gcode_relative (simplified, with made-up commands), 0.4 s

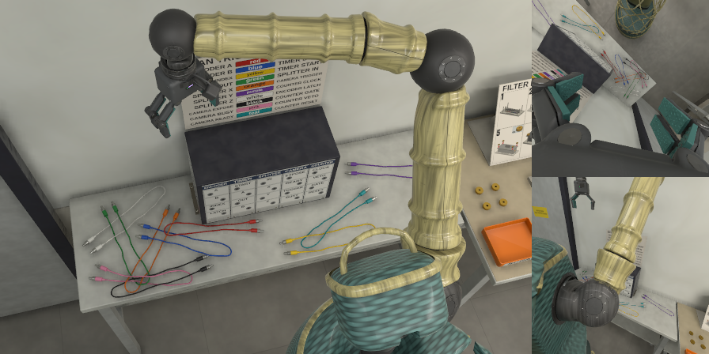R 636 -22 734, 0 0 -100, 0 100 0, 112. Base. Camera 11 339 1729, 36 -34 -87, -65 -76 3

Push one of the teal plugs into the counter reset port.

G91 G1 X-18.3 Y-36.0 Z-44.5 A-0.1 B0.0 C-1.7 S112.0
